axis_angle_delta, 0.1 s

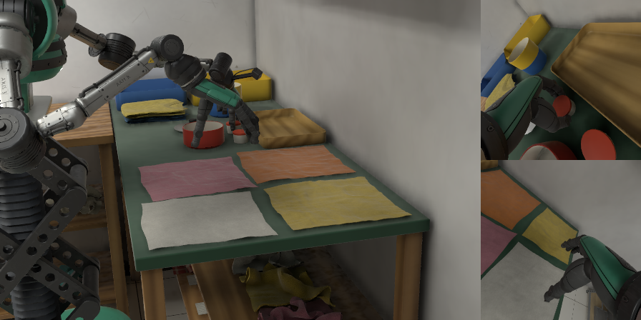R 442 -362 170, 0 0 -100, 100 0 0, 96, tips 15 -12 123, 21 106 124, 4 106 125, -13 107 122, -28 104 102. L 582 255 33, 1 -1 -100, -32 -95 0, 39, tips 15 -20 124, 24 -73 125, 6 -74 125, -10 -41 57, -21 -40 52. Base. Camera 227 -1599 533, 19 93 -31, 98 -21 -4

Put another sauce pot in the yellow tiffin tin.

right position: 0.0 0.0 0.0
left position: 0.0 0.4 2.6; rotation: 0.00 0.01 -1.00 0.7; gripper: 2.4; thumb: 0.0 -1.1 -0.2; index: -0.1 0.5 0.0; middle: 0.0 0.5 -0.1; ring: -0.1 -0.1 -0.1; little: 0.0 -0.1 -0.1
base: 0.0 0.0 0.0
